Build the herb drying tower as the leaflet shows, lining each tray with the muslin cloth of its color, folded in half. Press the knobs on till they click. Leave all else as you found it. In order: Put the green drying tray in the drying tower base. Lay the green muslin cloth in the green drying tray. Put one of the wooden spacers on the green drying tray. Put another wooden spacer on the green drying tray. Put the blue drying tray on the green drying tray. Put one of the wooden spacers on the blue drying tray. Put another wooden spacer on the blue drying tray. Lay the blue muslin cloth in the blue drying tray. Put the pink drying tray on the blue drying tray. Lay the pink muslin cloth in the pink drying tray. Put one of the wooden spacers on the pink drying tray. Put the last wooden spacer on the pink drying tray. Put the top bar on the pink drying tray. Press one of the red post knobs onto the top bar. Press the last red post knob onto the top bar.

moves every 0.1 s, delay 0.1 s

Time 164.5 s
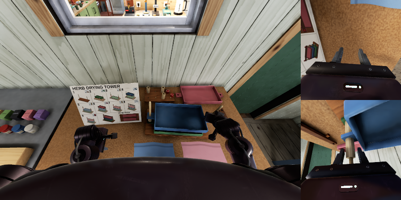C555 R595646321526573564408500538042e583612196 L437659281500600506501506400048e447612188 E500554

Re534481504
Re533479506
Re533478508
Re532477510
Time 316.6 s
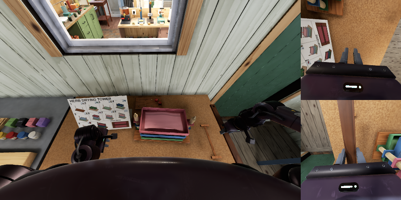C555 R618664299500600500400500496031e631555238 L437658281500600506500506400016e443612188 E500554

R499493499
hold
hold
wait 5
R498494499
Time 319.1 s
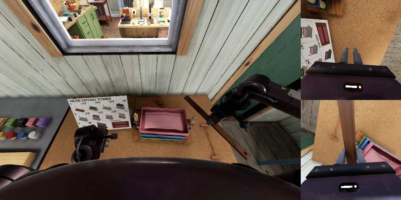C555 R587640306500600500415500447031e629556251 L437658280500600506500506400016e443612188 E500554

R465499507500485500500e490501531
R465499506500485500500e487494534
R465499506500486500500e485491534
R465499507500486500500e484489533
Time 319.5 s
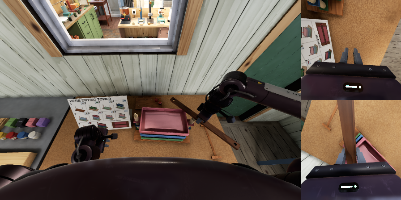C555 R570640310500600500431500428031e624556265 L438658280500600506500506400016e443612187 E500554

R465499507501485501500e480487533
R466499507501485500500e478485532 Le501500501
R466500506500486500500e474484532
R466499506500486500500e472485530
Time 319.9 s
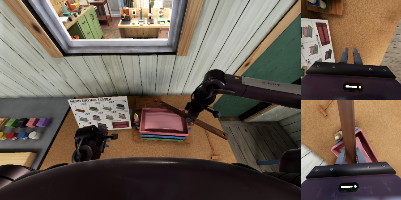C555 R555641313500600501449501414031e616551280 L438659280500600506500506400016e443612187 E500554

R465498507500485500500e472489528
R466499506500485500500e472496525
R466500506500486501500e472499522
R466499507501486501500e471495520
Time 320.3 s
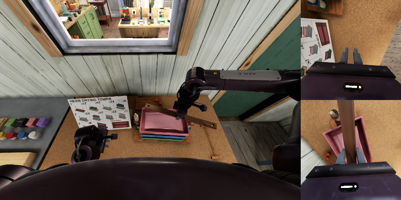C555 R540641316501600500470500405031e604546292 L438659280500600506500506400016e443612187 E500554

R467499506501486500500e466490520
R472501504500488500500e472491515
R479503504500491500500
R489506502500495500500
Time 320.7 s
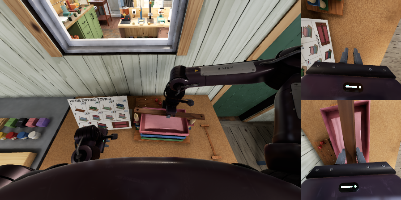C555 R526641319500600500490500400031e590542300 L438658280500600506500506400016e444612187 E500554

R497508500
R501506498
hold
hold
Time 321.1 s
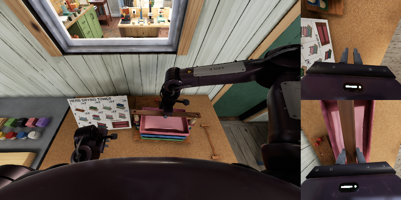C555 R523644320500600500495500400031e587544302 L438658280500600506500506400016e444612187 E500554

hold
R500500499
R500501499
R500502499
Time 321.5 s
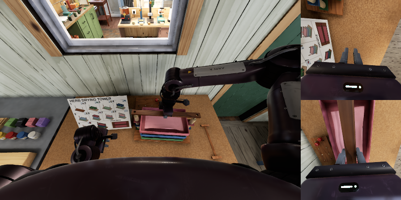C555 R523644320500600500495500400031e587544302 L438658280500600506500506400016e444612187 E500554

R500504499
R500505499
R500506499
R500506499
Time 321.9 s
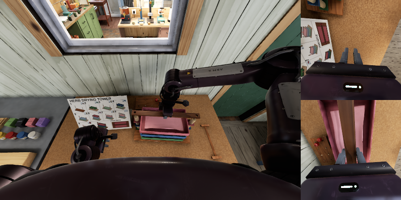C555 R523646320500600500495500400031e587545302 L438658280500600506500506400016e444612187 E500554

R500506499
R501505498
R501504498
R500503499
